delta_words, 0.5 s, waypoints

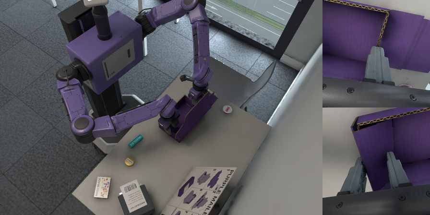R 63 1170 590, 16 99 0, 64 -10 76, 38. L 185 1166 731, -4 99 -10, 66 10 75, 0. Base. Camera 1230, 1 86 52, 100 -1 0

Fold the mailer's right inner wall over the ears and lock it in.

R right 22 down 32 near 18 tipnear 23 cw 2 tipright 18 close 1 L right 2 down 2 tipaway 1 B500500500
